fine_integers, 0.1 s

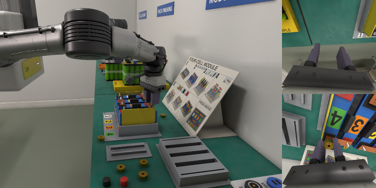R 571 -172 890, 1 0 -100, -50 87 0, 23. L 460 200 989, 0 0 -100, -20 -98 0, 46. Base. Camera 413 -902 1164, 15 94 -32, 99 -15 2
57105,-17185,88957,-8115,30275,37,2342,45982,19956,98910,-31253,3185,-47,4595,0,0,0

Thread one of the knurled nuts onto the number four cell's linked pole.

57103,-17192,88484,-8109,30278,40,1452,45986,19932,98919,-31253,3186,-48,4595,0,0,0
